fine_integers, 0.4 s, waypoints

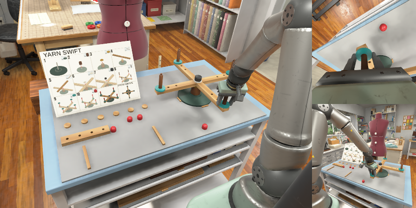R 440 -187 123, 25 -10 -96, 38 92 0, 47. Base. Camera -119 446 714, 70 -36 -62, -42 -91 5
44026,-18718,12290,5619,28206,-741,4707,0,0,0

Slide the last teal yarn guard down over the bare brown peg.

44033,-18714,12321,5519,28204,-697,6807,2,1,-1
